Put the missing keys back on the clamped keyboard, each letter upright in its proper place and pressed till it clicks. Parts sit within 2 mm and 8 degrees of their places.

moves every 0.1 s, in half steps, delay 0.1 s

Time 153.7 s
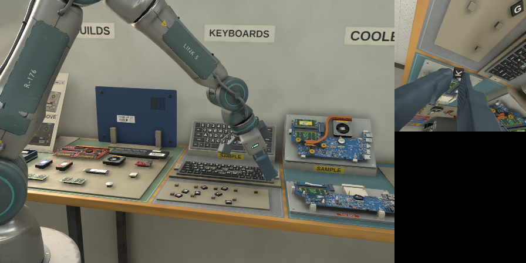C516 R544591461549584522483485597014e442479416

R483492549460422474500
R481494549459422475500
R481494550459422478500
R481494547459422476500
R479496548459422476500
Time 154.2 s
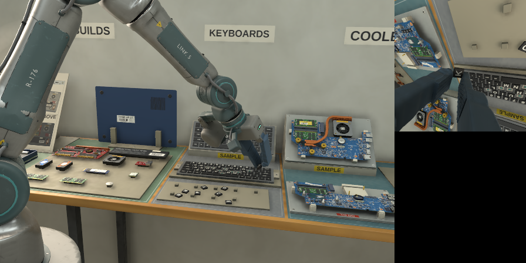C516 R540590474550582528423528557014e441479419

R478498546457424479500
R476498545452424487500
R476500541450424499500
R474504536447426512500
R474510531445428519500
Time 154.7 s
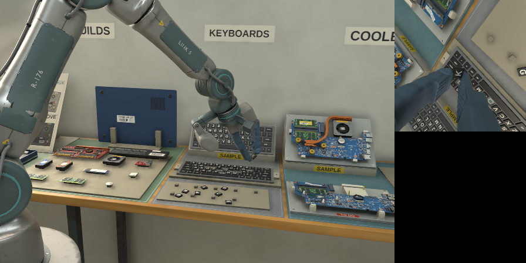C516 R534590487538589525416544469014e443482427

R475510528444430526500
R474514523444432532500
R474518520443434535500
R476526518448440538500
R477532516454448535500
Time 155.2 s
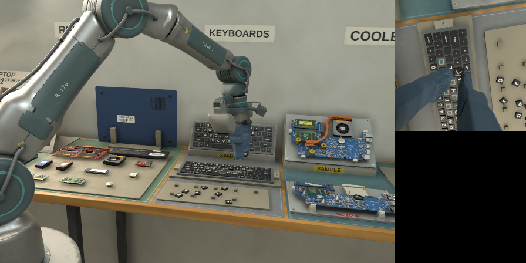C516 R528594495505599488452492412014e457500446

R483536510470462525500
R489536506487478513500
R494520500497492505500
hold
hold
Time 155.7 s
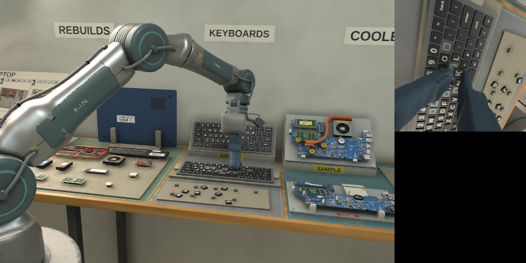C516 R525602497494595470478469407014e462511454

R500498498500500498500
hold
hold
R498500500
R497504503
R497508503
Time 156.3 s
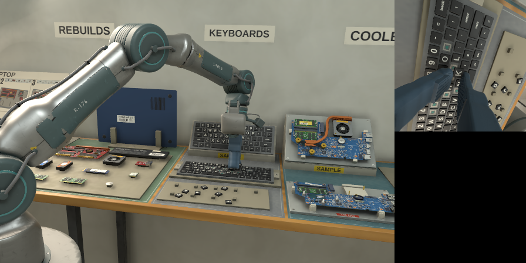C516 R525603497495595470478469407014e462511455

R498508500
R500508498
R498506498
R498502498
hold
